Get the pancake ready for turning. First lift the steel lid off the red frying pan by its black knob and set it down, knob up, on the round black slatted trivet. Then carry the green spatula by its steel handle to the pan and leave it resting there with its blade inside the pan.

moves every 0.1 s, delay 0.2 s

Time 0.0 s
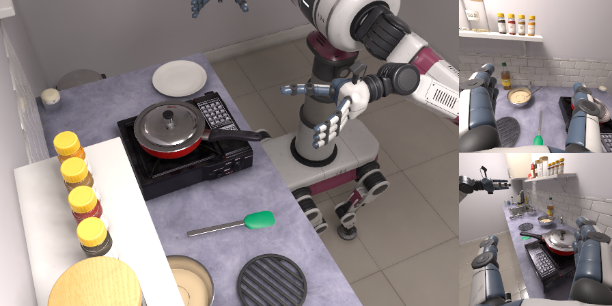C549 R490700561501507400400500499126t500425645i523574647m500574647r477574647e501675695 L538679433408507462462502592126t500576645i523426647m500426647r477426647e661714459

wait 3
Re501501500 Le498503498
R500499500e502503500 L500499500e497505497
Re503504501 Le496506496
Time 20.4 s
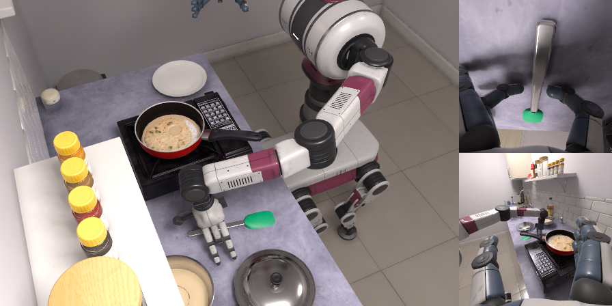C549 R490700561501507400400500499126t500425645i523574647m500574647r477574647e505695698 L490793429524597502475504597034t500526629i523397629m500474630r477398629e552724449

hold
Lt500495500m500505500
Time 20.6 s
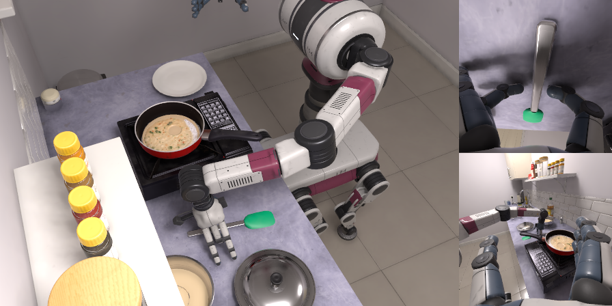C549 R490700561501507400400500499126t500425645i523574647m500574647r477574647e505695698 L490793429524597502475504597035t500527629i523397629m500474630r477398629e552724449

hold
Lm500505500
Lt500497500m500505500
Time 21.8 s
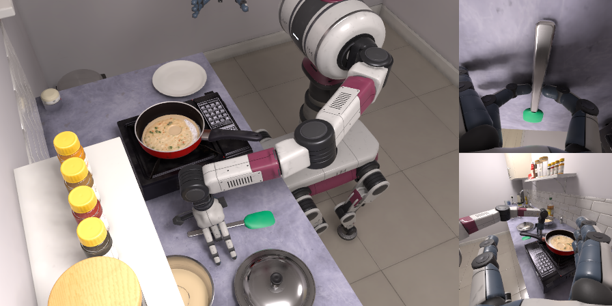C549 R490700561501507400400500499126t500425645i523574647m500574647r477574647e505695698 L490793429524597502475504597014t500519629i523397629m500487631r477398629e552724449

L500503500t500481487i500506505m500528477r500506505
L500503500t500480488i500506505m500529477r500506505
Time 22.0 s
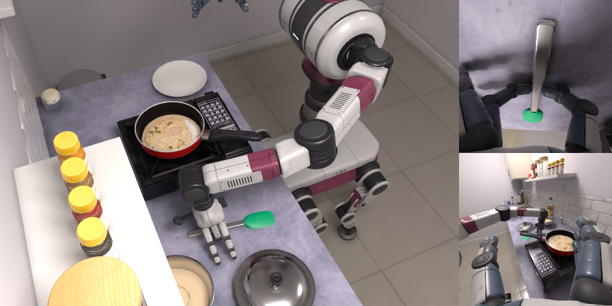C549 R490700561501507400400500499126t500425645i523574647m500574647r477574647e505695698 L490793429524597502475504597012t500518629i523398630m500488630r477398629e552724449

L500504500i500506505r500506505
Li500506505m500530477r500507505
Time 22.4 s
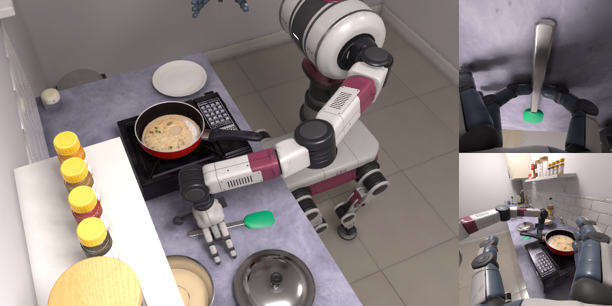C549 R490700562501507400400500499126t500425645i523574647m500574647r477574647e505695698 L490794429524597501475505597011t500517628i523401632m500488630r477404635e551724449

Li500506505r500506503
Li500508506r500505503
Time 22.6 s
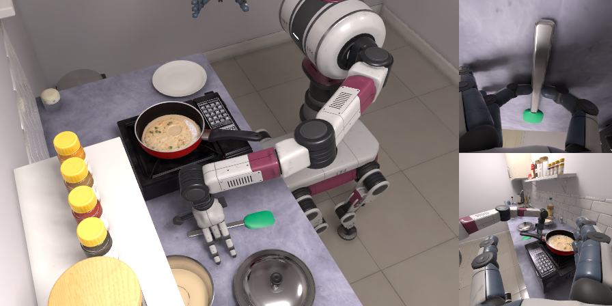C549 R490700562501507400400500499126t500425645i523574647m500574647r477574647e505695698 L490794429524597501475505597011t500517628i523401632m500488630r477409639e551724449

hold
Li500508506r500505502
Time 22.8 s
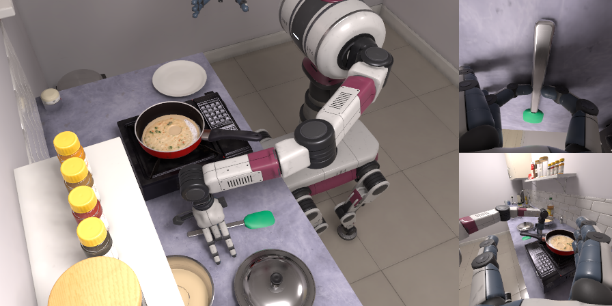C549 R490700562501507400400500499126t500425645i523574647m500574647r477574647e505695698 L490794429524597501475505597011t500517628i523401633m500488630r477411640e551724449

L500500500500500500500
L500496500501500500500i500507505m500530476r500504502
L500490500t500481487r500505502
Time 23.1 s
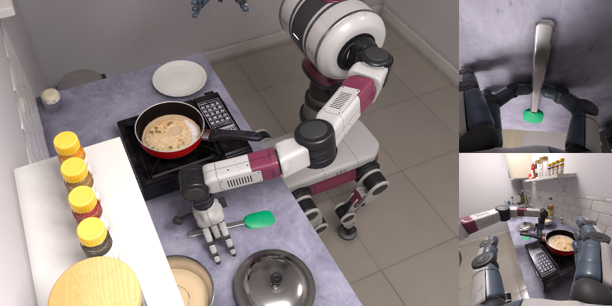C549 R490700562501507400400500499126t500425645i523574647m500574647r477574647e505695698 L490794429524597501475505597011t500517628i523402633m500488630r477415642e552724449

L500478501i500507505
L500468500i500507504
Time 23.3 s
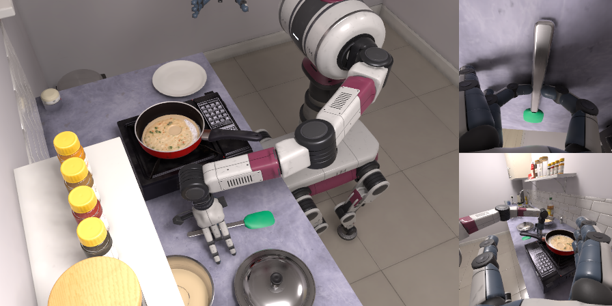C549 R490700561501507400400500499126t500425645i523574647m500574647r477574647e505695698 L490793429524597500475506597011t500517629i523404635m500488631r477419643e552723449

L500461500501501499500i500507504
L500458500501503499500
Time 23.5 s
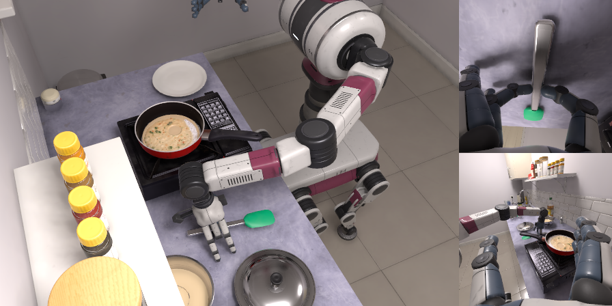C549 R490700561501507400400500499126t500425645i523574647m500574647r477574647e505695698 L490789429524597501475505597011t500517629i523409638m500489631r477421645e552721448

L499465500500508498500i500506503
L500476500500514498500
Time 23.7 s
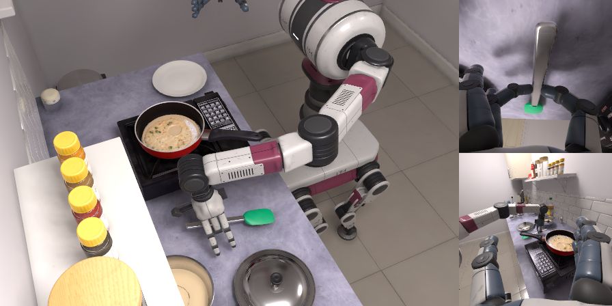C549 R490700561501507400400500499126t500425645i523574647m500574647r477574647e505695698 L490781429524597502475504597011t500517629i523413641m500489631r477422645e553718448

L500482500500517497500i500505503
L500482500499518497500i500504502
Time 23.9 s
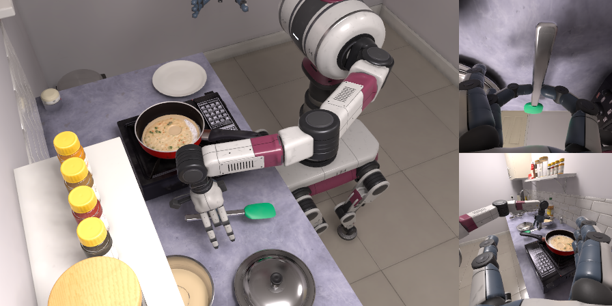C549 R490700561501507400400500499126t500425645i523574647m500574647r477574647e505695698 L490773429525597500480505598011t500517629i523416642m500489631r477422645e552714449

L499481501499518497500
L499479501499517497500
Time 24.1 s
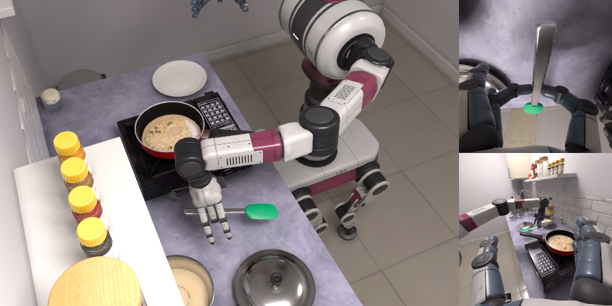C549 R490700561501507400400500499126t500425645i523574647m500574647r477574647e505695698 L490769428526597497493505600011t500517629i523419644m500489631r477422645e552712450

L500478501500517497500
L500477500500517497500e500482505
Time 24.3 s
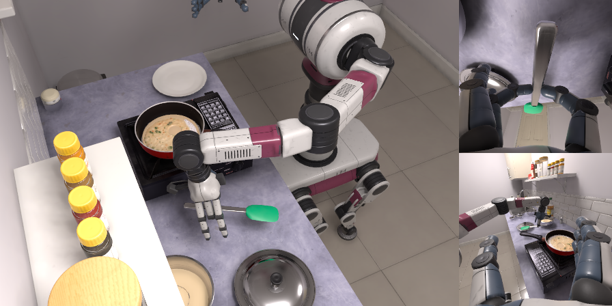C549 R490700561501507400400500499126t500425645i523574647m500574647r477574647e505695698 L490765428527596493506506600011t500517629i523421645m500489631r477422645e552710450

L500478500500517497500e501480506
L500477500499517497500e503479506
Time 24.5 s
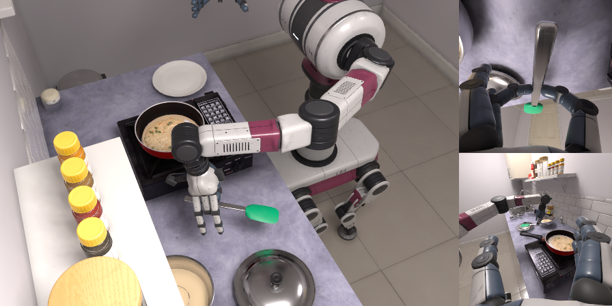C549 R490700561501507400400500499126t500425645i523574647m500574647r477574647e505695698 L490760429528595489518506598011t500517629i523422645m500489631r477422645e551707451

L500477501499518497500e503481505
L500477501499517497500e502483505
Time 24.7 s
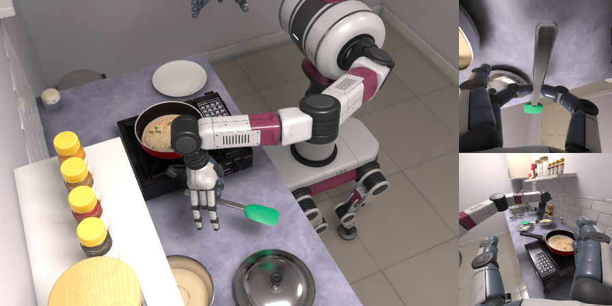C549 R490700561501507400400500499126t500425645i523574647m500574647r477574647e505695698 L490756428528595486531505595011t500517629i523422645m500489631r477422645e551703452

L499479501500516498500e503484504
L500481500500515498500e503486504
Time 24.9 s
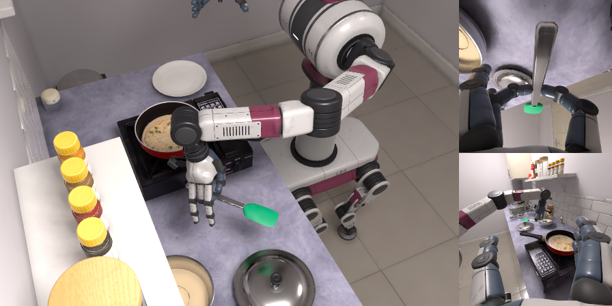C549 R490700561501507400400500499126t500425645i523574647m500574647r477574647e505695698 L490751428528594481543505590011t500517629i523422645m500489631r477422645e552699453

L500483500500513498500e504489503
L500485500500511498500
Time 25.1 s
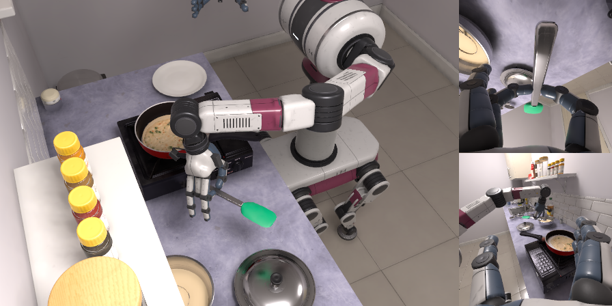C549 R490699561501507400400500499126t500425645i523574647m500574647r477574647e505694698 L490746429527594478554505584011t500517629i523422645m500489631r477422645e553695454

L500488500500509498500
L500490500499507499500
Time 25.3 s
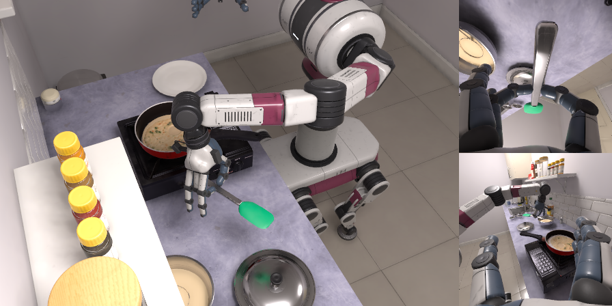C549 R490700561501507400400500499126t500425645i523574647m500574647r477574647e505695698 L490743428526593475562504579011t500517629i523422645m500489631r477422645e553693454

L500494500499504500500
hold
